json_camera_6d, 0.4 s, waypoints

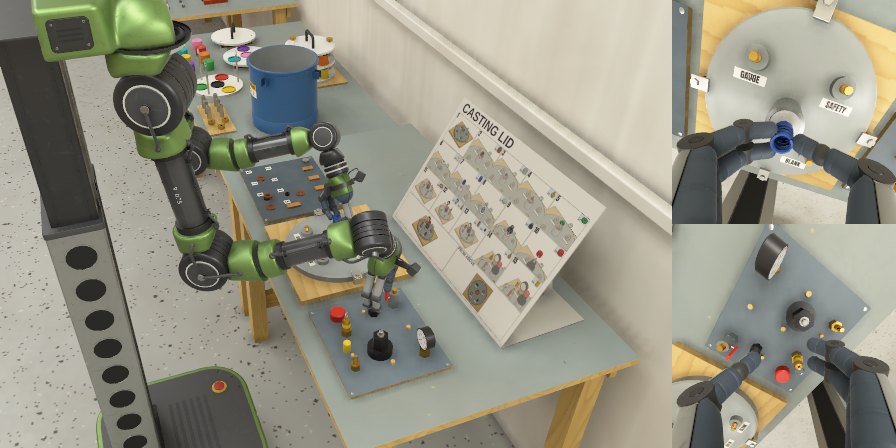R 101 160 1486, -1 80 60, -48 52 -70, 50, tips 0 -34 145, 12 33 147, -12 33 147. L 2 -9 1764, -4 76 65, 56 55 -62, 13, tips 0 16 129, 12 -15 131, -12 -14 131. Base. Camera 1987, 1 -80 -60
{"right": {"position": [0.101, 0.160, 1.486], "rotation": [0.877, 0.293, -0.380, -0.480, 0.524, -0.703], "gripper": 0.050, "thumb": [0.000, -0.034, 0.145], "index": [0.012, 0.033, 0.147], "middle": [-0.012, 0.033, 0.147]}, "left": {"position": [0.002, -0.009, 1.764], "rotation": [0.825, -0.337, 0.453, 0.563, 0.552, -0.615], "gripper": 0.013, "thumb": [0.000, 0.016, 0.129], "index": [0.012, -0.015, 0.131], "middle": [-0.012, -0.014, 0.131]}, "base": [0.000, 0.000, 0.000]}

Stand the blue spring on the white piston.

{"right": {"position": [0.101, 0.160, 1.486], "rotation": [0.877, 0.294, -0.380, -0.480, 0.524, -0.703], "gripper": 0.050, "thumb": [0.000, -0.034, 0.145], "index": [0.012, 0.033, 0.146], "middle": [-0.012, 0.033, 0.146]}, "left": {"position": [0.003, -0.003, 1.768], "rotation": [0.826, -0.337, 0.453, 0.563, 0.553, -0.615], "gripper": 0.000, "thumb": [0.000, 0.013, 0.128], "index": [0.012, -0.011, 0.128], "middle": [-0.012, -0.012, 0.129]}, "base": [0.000, 0.000, 0.000]}
